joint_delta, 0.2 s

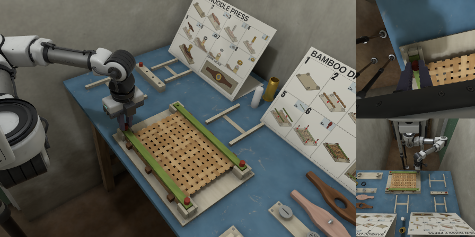R joints -87 95 79 139 -101 -93 37, 540 91 72, 0 0 -100, 100 0 0, 14. Torso joints 569. Base. Camera 256 -480 739, 46 53 -71, 79 -61 7

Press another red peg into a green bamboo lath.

R500499515502511509500486 B500500500
